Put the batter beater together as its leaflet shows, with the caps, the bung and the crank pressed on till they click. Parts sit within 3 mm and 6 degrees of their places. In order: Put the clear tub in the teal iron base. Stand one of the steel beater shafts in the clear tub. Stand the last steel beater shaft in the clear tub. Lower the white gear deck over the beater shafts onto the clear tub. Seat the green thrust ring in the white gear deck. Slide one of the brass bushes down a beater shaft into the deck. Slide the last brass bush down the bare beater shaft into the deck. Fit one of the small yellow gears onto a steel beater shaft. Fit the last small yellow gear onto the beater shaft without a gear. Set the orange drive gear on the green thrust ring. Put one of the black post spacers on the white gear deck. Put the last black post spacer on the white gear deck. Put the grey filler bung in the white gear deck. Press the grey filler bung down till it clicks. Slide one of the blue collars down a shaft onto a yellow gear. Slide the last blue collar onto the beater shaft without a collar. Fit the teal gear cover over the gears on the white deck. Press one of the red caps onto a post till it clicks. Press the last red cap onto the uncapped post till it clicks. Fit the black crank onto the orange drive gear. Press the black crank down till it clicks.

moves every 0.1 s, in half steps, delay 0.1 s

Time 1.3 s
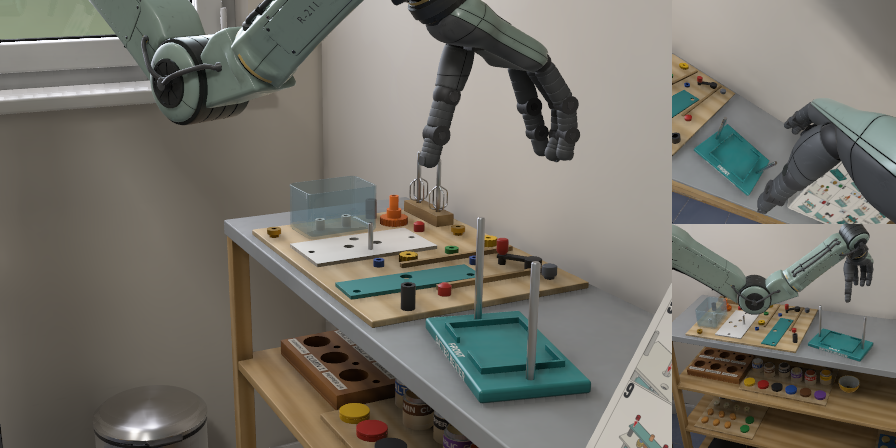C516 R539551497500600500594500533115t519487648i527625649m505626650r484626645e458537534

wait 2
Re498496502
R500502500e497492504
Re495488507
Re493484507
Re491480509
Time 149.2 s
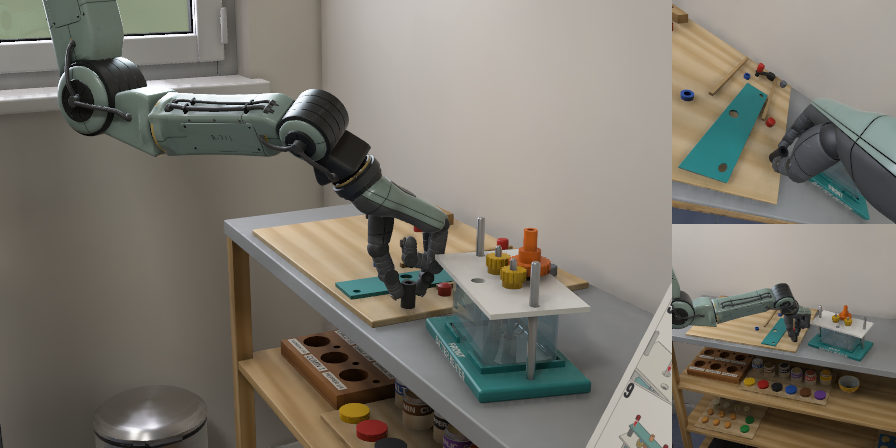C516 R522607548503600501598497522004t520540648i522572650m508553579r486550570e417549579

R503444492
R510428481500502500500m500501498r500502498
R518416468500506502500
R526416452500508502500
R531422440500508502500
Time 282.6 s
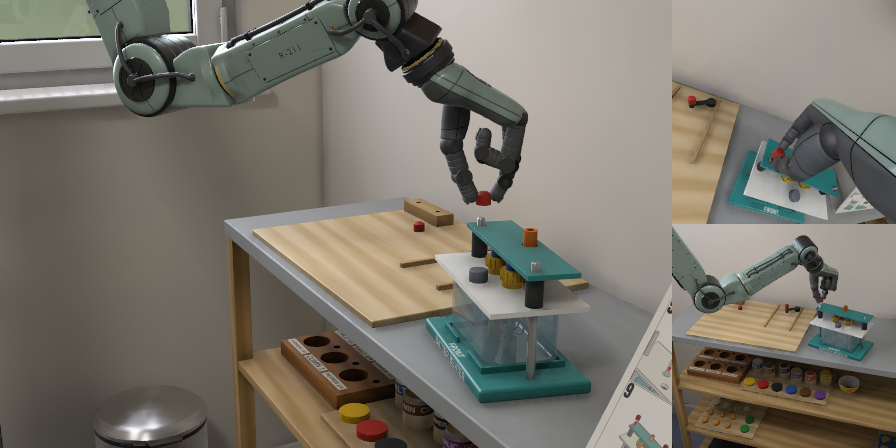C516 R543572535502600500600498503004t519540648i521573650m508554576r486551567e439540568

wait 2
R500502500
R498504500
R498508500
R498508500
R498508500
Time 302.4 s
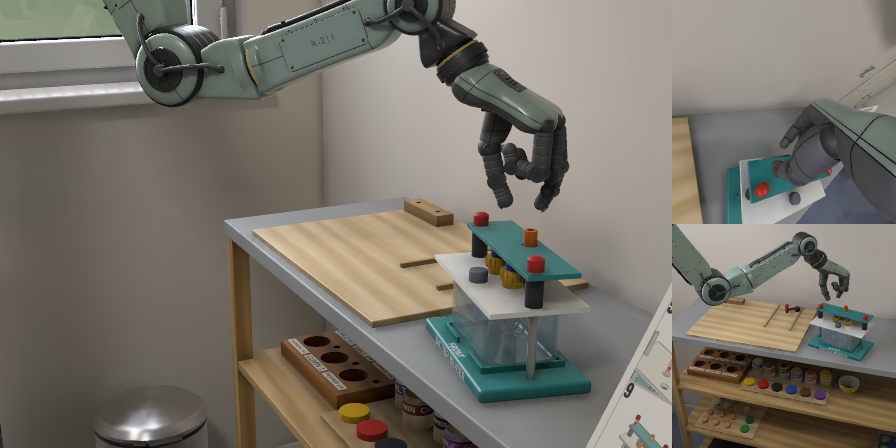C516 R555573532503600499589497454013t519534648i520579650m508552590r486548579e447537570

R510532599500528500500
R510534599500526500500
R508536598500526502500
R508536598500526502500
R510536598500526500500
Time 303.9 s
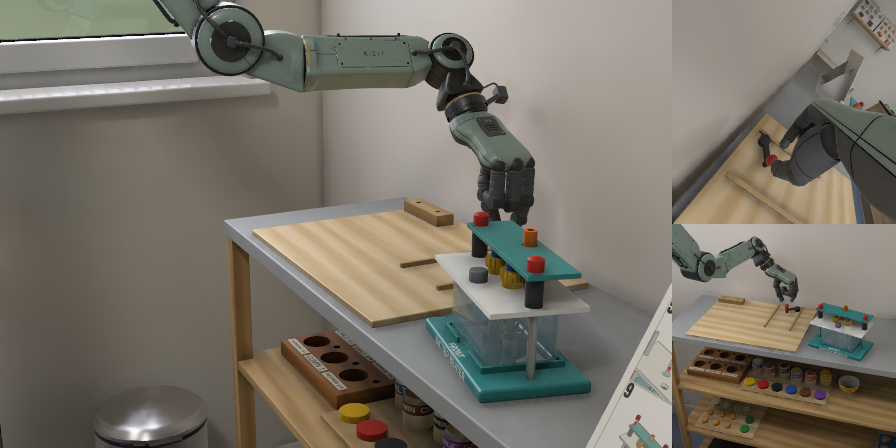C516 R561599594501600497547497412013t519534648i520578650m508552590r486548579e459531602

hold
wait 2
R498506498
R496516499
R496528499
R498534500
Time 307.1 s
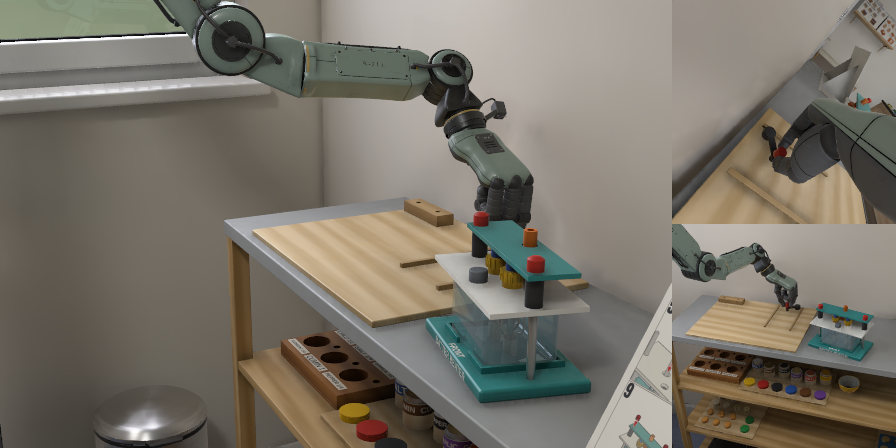C516 R561604593501600498549497413003t520540648i522571650m508552577r486550569e459531602

R496462454500474502500
R495458444500470502500m500501499r500501499
R495456440500468502500
R494458438500464504500
R494458438500464504500
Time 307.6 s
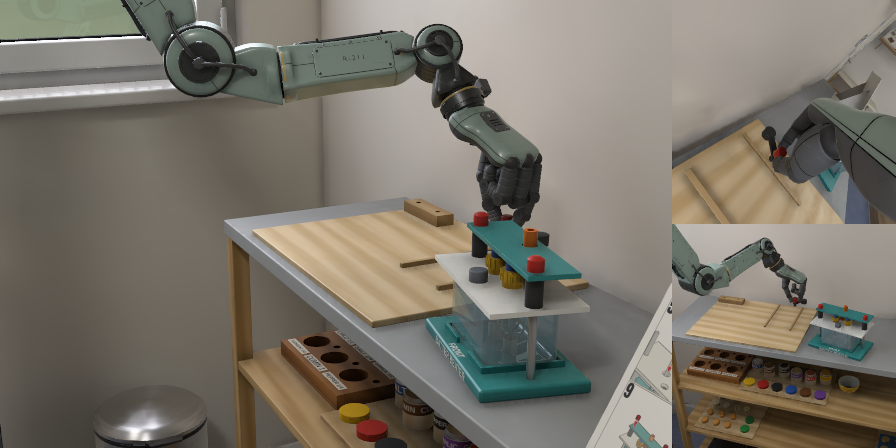C516 R559592577499600498573499432003t520540648i522571650m508554576r486551567e448538591

R494460438500464504500
R496462438500464504500
R494462436500466504500
R494462436500466502500
R494462438500464502500
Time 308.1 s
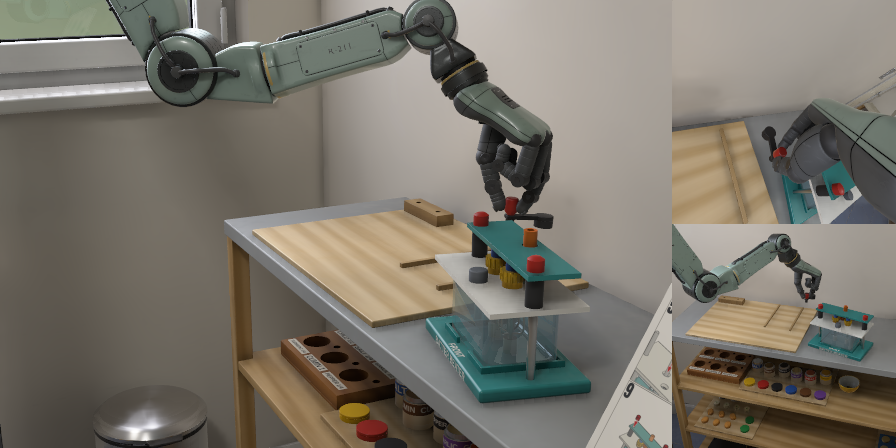C516 R558581560497600498592502461003t520540648i522571650m508554575r486551567e446539582

R494464438500464504500
R496464438499464504500
R496464438499464504500
R494468438499464504500
R494468438498464502500
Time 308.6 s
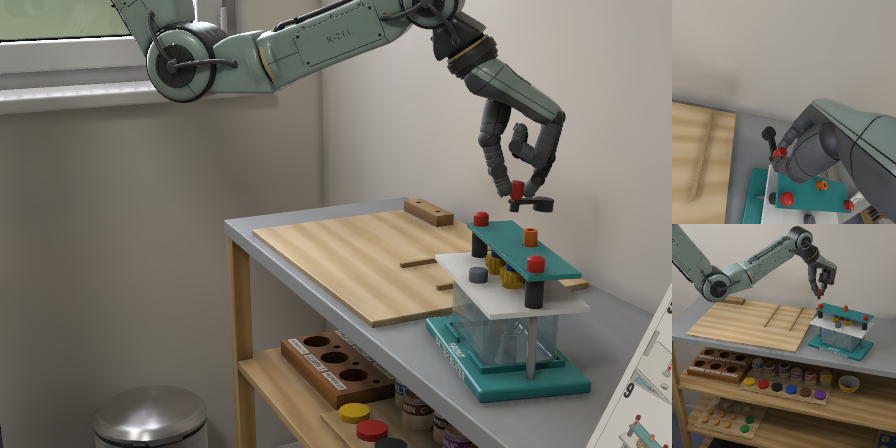C516 R556572543495600495600505495003t520540648i522571650m508554575r486551567e451535571

R494468438498466502500
R494468438498466502500
R494470438499464504500
R494472438499464504500
R494474438498464502500
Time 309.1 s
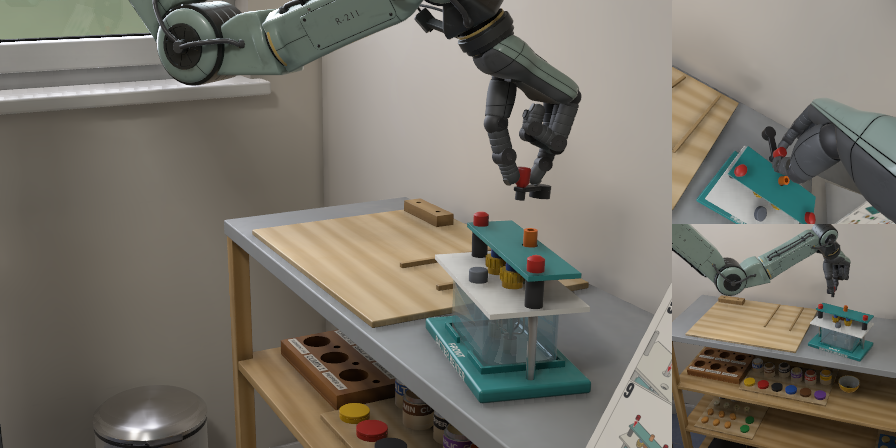C516 R555563525494599491596508528003t520540648i522571650m508554575r486551567e458527557

R492476438498464502500
R493478440498466502500
R495484442498468502500
R495492444498468500500t503516495
R496500452498472500500
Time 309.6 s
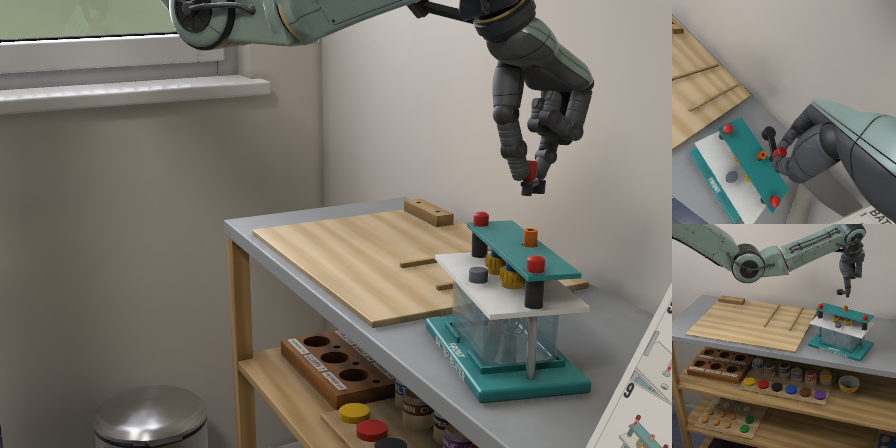C516 R553559509497599487581510558003t520540648i522571650m508554575r486551567e464514543

R496510464498478500500
R497514478498488500500
R499516492498494500500
R500510498
hold
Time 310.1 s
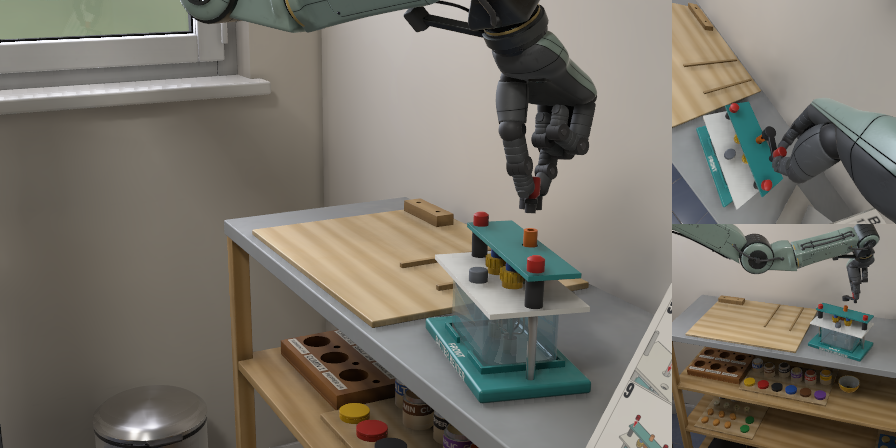C516 R553562503498599486574511567003t520540648i522571650m508554575r486551567e466508539

hold
hold
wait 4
R500498500e502508500
Re502516500
Re502522498
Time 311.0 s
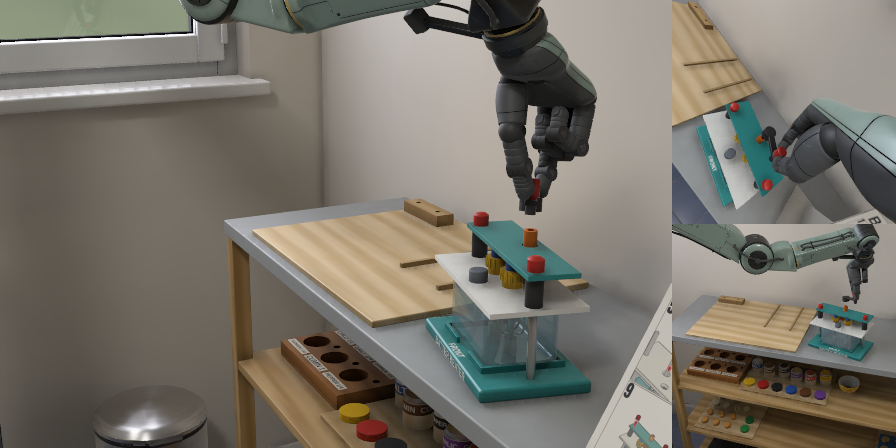C516 R553562503498599486574511567003t520540648i522571650m508554575r486551567e466510539

Re504526498
Re504530498
Re506528497
Re506524497
R500500500e504518498
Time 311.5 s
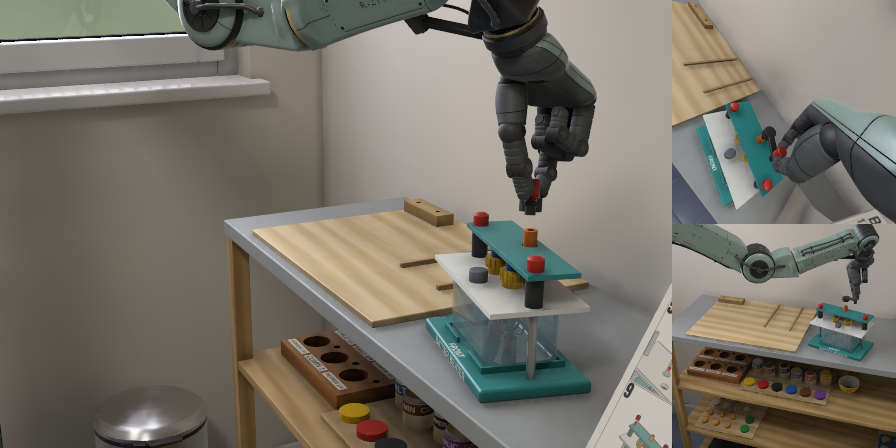C516 R553562503498599485574511566003t520540648i522571650m508554575r486551567e467518538

Re504512498
hold
hold
hold
R498506502
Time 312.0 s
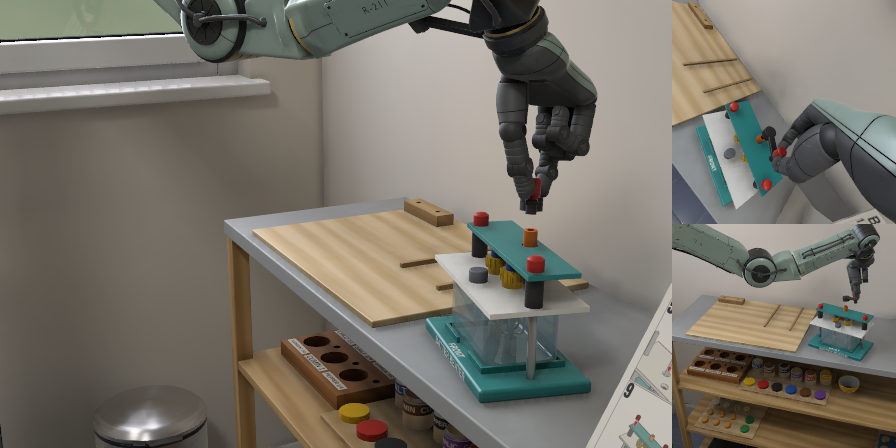C516 R553562503498599486574511567003t520540648i522571650m508554575r486551567e468519538

R498510502
R498512502502500498500t504516495
R500512502
R500512500
R500510502
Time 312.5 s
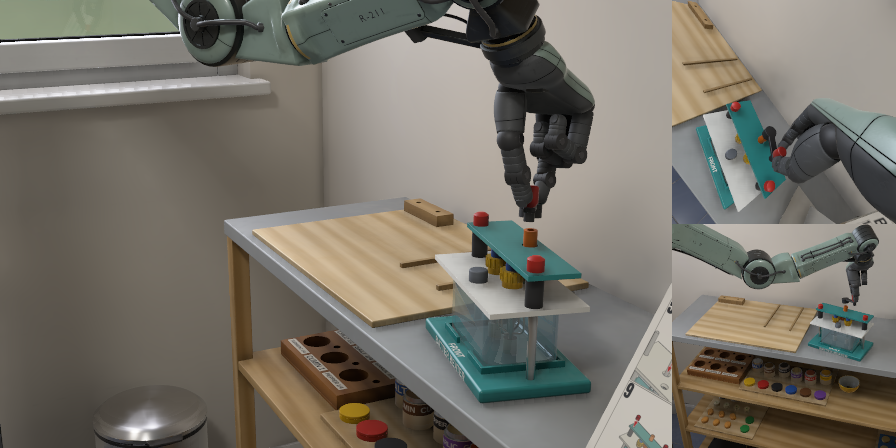C516 R553565504499599486574510567003t521540648i522571650m508554575r486551567e467521538

R500510502500500498500
R500512500
R500512500
R500508500
R500506498
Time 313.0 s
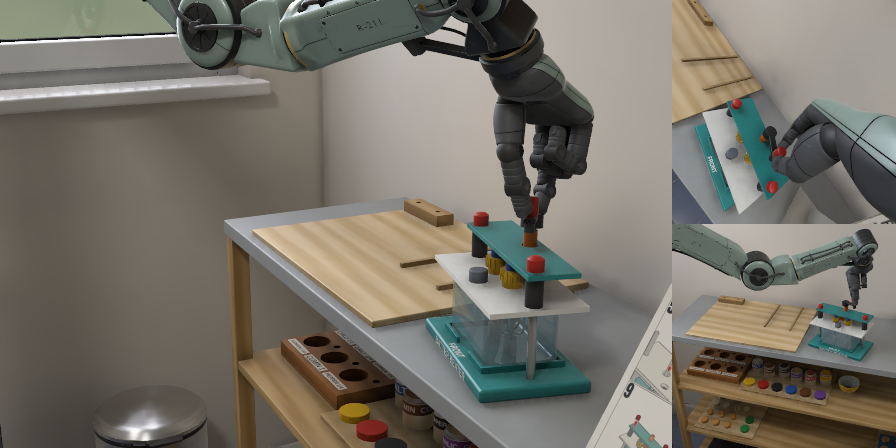C516 R553568504500599486574509567003t521540648i522571650m508554575r486551567e466522539

R498502496
R497500494
R497502490502500500500
R499504490508500499500
R499506490514500496500
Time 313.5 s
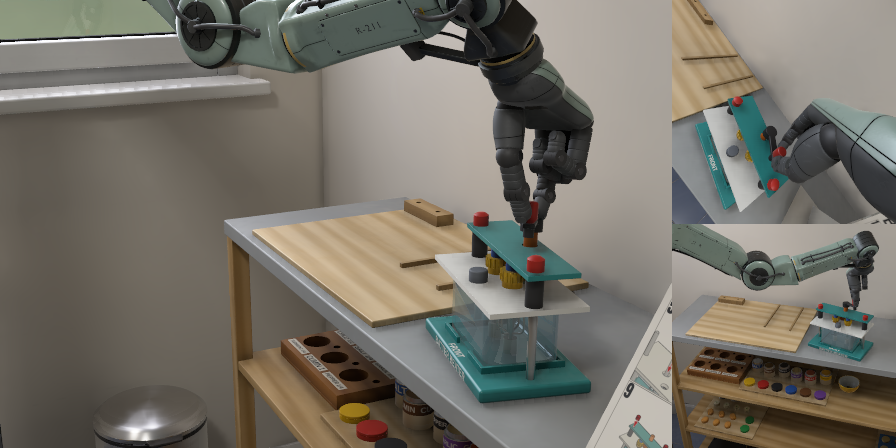C516 R552569502500599488574508567004t521540648i522571649m508554575r486551567e466520537

R499506490516500496500
R497508494516500496500
R498508496514500496500
R498508500510500497500
R500506502506500499500
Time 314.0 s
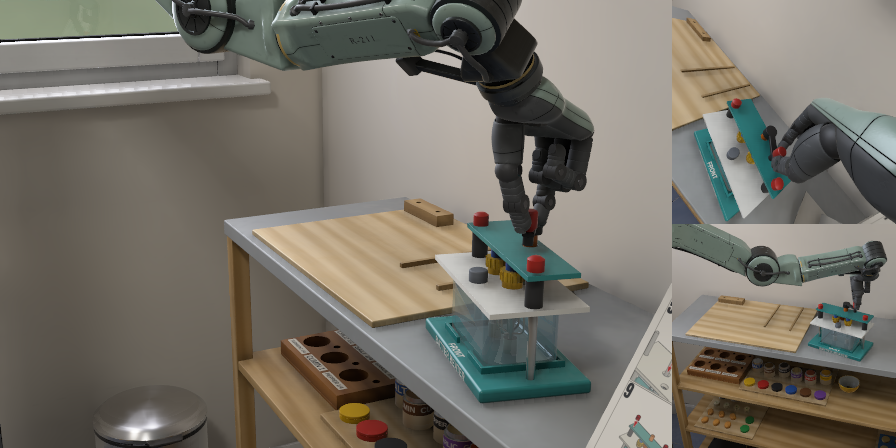C516 R552571501503600502574497567004t521540648i522571649m508554575r486551567e466515532

R500506502
Rt501516495
R500502502
hold
hold
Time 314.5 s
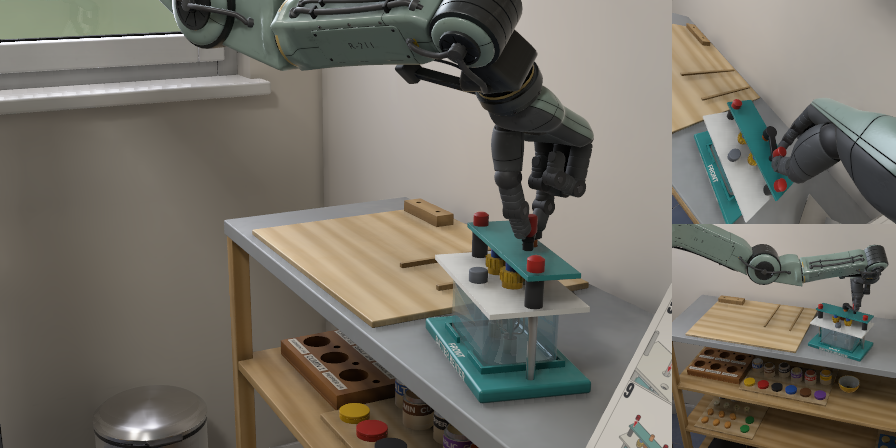C516 R552572502503600503574496567003t521540648i522571650m508554575r486551567e466515532

R504500500500502500500t502514496i502487496
R510500499500506500500t502511497i501490497
R516498500500510500500t501509498i500492498
R522500501500512498500t502507498i500493498
R520500502500510498500t503507499i501495499
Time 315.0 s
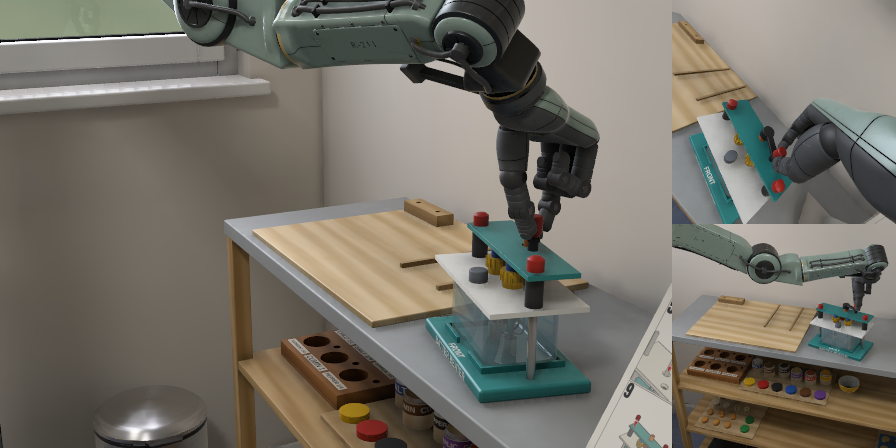C516 R555572501503600503578495563004t519539648i521571650m508554575r486551567e467514532

R512500503500508500500t503506499i500496499
Ri500497499m500500501r500500501
Rt503505499
R500502502m500500502r500500502
Ri500497499
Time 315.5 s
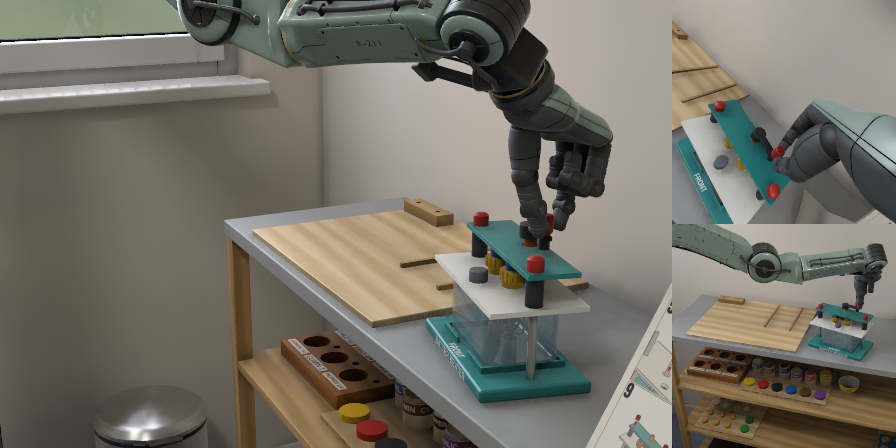C516 R557572501504600503580495559004t520540648i521571650m509554576r486551568e468514532

Rt502504499m500500502
Rr500499501
hold
Rt503504499i500498499m500499501r500499501
hold
R502500502500502500500r500500501
Rm500500501
R504500503500502500500
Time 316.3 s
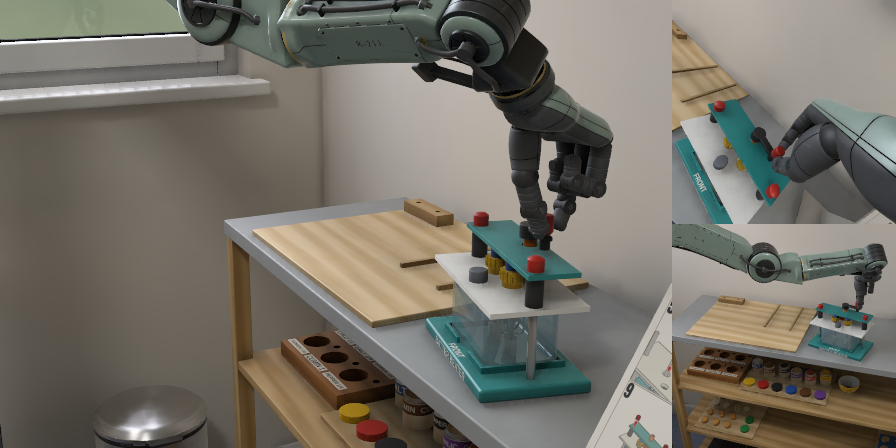C516 R557572501504600503581495559003t520540648i521571649m509553579r486550570e468514533

R504502503500504500500
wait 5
R500500502
hold
hold
hold
Rt502502500i500499500
Rt500501500i500499500
Rt500499500i500501500
hold
